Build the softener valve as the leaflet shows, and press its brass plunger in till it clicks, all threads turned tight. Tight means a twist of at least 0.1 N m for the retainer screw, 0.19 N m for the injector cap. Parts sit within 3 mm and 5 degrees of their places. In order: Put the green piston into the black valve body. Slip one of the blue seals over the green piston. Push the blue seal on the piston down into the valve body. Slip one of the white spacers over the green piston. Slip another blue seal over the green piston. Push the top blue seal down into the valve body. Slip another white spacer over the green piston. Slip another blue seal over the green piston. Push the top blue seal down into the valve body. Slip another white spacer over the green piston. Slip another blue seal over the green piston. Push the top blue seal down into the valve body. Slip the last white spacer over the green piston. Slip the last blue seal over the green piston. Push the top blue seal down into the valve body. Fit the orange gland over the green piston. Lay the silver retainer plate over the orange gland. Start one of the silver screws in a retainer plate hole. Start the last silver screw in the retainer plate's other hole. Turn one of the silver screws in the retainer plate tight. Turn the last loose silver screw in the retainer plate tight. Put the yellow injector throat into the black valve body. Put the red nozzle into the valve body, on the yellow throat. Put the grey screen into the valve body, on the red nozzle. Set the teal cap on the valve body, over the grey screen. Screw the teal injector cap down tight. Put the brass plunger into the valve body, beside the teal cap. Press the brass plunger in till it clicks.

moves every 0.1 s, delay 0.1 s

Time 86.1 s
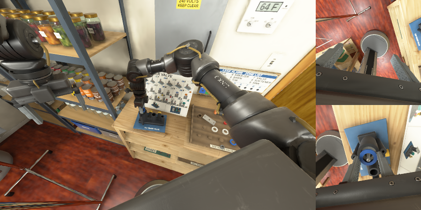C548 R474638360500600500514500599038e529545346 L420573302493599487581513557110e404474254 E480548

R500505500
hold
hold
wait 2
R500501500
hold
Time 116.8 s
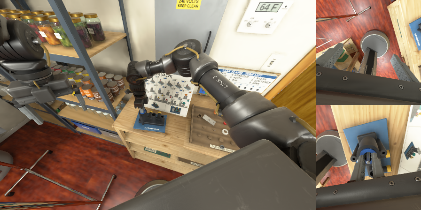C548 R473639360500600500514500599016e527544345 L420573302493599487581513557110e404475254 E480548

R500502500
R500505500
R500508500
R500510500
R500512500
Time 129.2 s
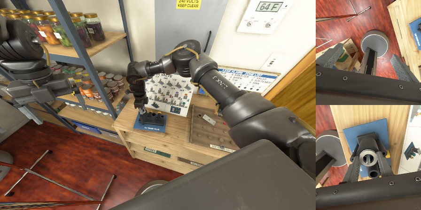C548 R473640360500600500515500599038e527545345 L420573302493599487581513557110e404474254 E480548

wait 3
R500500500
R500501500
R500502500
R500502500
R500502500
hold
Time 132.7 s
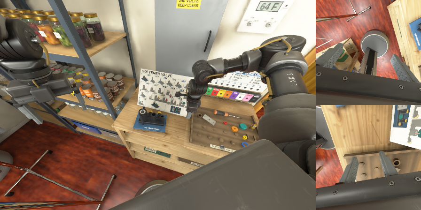C548 R549635349500600500514500599048e600539341 L420572302494599487581513557110e404474254 E480548

R555511489e548510469
R554511488e545511466
R553511486
R552510485
R552510483
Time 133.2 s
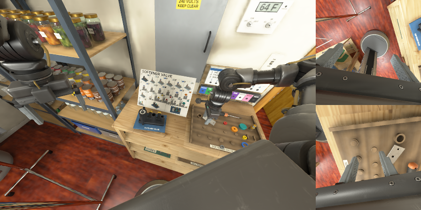C548 R577641343500600500514500599048e626546324 L420573302493599487581513557110e404475254 E480548

R552511481
R551511479
R550511478
R549511476
R548511474e521511448
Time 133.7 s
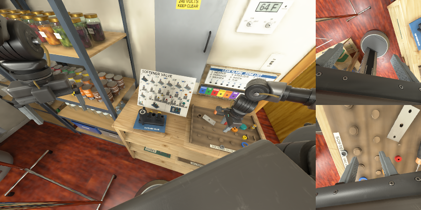C548 R604647332500600500514500599048e644554298 L420573302493599487581513557110e404475254 E480548

R547510473e516505450
R546509474e512501454
R541509476
R535508479
R529507482
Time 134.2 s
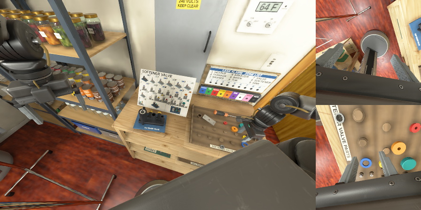C548 R627652319500600500514500599048e652557273 L420573302493599487581513557110e404475254 E480548

R523505486
R517504490
R511502494
R506501497
hold
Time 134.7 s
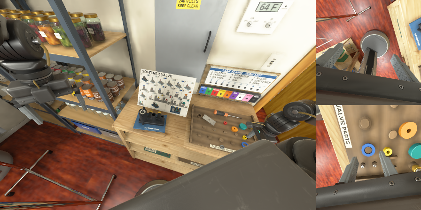C548 R637654314500600500514500599048e654557263 L420573302493599487581513557110e404475254 E480548

hold
hold
R500505500
R500511500e500504502
R500519500e499506507
R500523500e499504509
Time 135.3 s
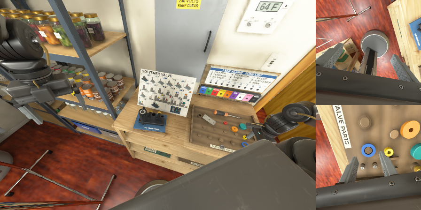C548 R637657314500600500514500599048e654557263 L420572302493599487581513557110e404474254 E480548

R500521500e499502509
R500517500e499503508
R500511500
R500507499
hold
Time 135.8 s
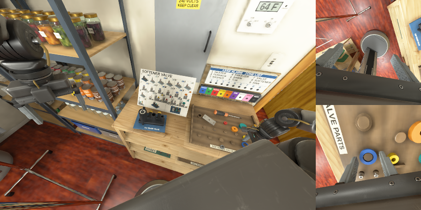C548 R638666313500600500514500599048e653559267 L420573302493599487581513557110e404474254 E480548

hold
hold
R500500500500500500494
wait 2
R499500500500500500494
hold
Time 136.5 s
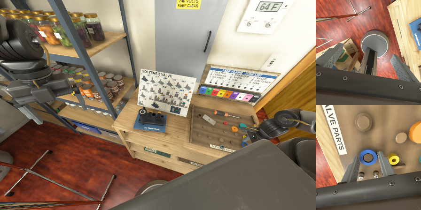C548 R638667314500600500514500599042e653559268 L420573302493599487581513557110e404474254 E480548

R500500500500500500494
hold
R500500500500500500494
R500498500
R500494499
R499488500
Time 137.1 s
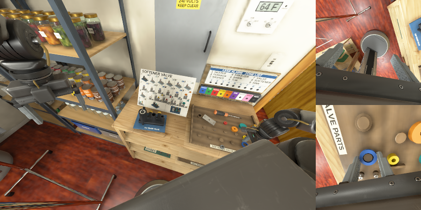C548 R638666314500600500514500599038e653559268 L420573302493599487581513557110e404474254 E480548

R498480501
R491473505
R480469511
R469472519
R459478524
